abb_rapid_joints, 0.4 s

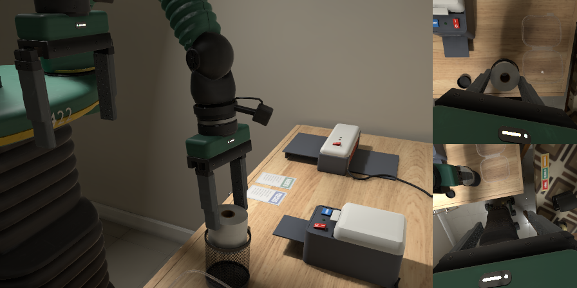R joints -10 1 6 125 0 55 16, 362 -110 1125, 0 0 -100, 0 -100 0, 110. L joints -18 43 2 100 -3 28 6, 522 34 942, 13 -4 -99, -27 -96 1, 66. Torso joints 727. Camera 733 -486 1292, -38 85 -37, 91 41 0
T_ROB_R: MoveAbsJ [-9.9,0.6,6.4,124.6,-0.1,54.8,16.4], vmax, fine, tool0;
T_ROB_R: g_MoveTo 110.0;
T_ROB_L: MoveAbsJ [-18.2,43.0,1.9,100.4,-3.2,28.4,6.4], vmax, fine, tool0;
T_ROB_L: g_MoveTo 66.4;
Set_torso [726.8];

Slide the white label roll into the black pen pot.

T_ROB_R: MoveAbsJ [-9.9,0.5,6.4,124.7,-0.1,54.8,16.4], vmax, fine, tool0;
T_ROB_L: MoveAbsJ [-18.4,46.7,1.6,100.1,-3.4,25.0,6.7], vmax, fine, tool0;
T_ROB_L: g_MoveTo 56.5;
